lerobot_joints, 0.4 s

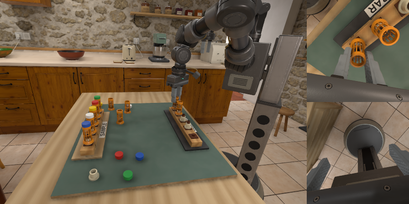R joints 149 3 -96 112 -57 52 -147, 317 15 1144, 0 0 -100, 0 -100 0, 110. L joints 11 120 -18 139 -64 16 125, 267 500 944, 0 0 -100, 17 99 0, 25. Torso joints 647. Base. Camera -49 1160 1222, 52 -76 -38, -82 -58 5
{"right_j1.pos": 148.8, "right_j2.pos": 2.5, "right_j3.pos": -96.3, "right_j4.pos": 112.1, "right_j5.pos": -56.7, "right_j6.pos": 51.7, "right_j7.pos": -147.4, "right_grip.pos": 100, "left_j1.pos": 11.0, "left_j2.pos": 120.3, "left_j3.pos": -17.7, "left_j4.pos": 139.0, "left_j5.pos": -63.9, "left_j6.pos": 15.6, "left_j7.pos": 125.0, "left_grip.pos": 23, "t1.pos": 646.5, "forward.pos": 0.0, "left.pos": 0.0, "turn_left.pos": 0.0}

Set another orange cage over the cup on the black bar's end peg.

{"right_j1.pos": 148.8, "right_j2.pos": 2.5, "right_j3.pos": -96.3, "right_j4.pos": 112.1, "right_j5.pos": -56.7, "right_j6.pos": 51.7, "right_j7.pos": -147.4, "right_grip.pos": 100, "left_j1.pos": 11.0, "left_j2.pos": 120.3, "left_j3.pos": -17.8, "left_j4.pos": 138.9, "left_j5.pos": -63.9, "left_j6.pos": 15.5, "left_j7.pos": 124.9, "left_grip.pos": 41, "t1.pos": 646.7, "forward.pos": -0.1, "left.pos": 0.0, "turn_left.pos": 0.0}
